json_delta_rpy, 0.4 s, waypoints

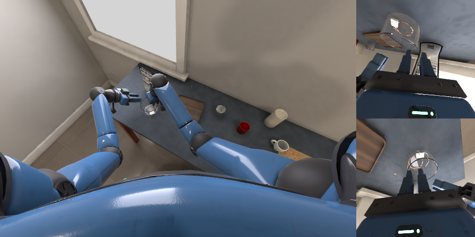R 564 113 125, 19 22 -96, -52 85 9, 16. L 611 221 107, 38 -64 -67, 81 58 -9, 26. Camera 94 -2 815, 46 -2 -89, -4 -100 0

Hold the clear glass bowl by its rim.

{"right": {"position": {"x": -10.4, "y": 27.6, "z": 2.1}, "rotation": {"roll": 1.9, "pitch": -2.5, "yaw": 4.9}}, "left": {"position": {"x": 15.9, "y": -27.8, "z": 0.1}, "rotation": {"roll": -4.3, "pitch": -7.2, "yaw": -7.7}}}
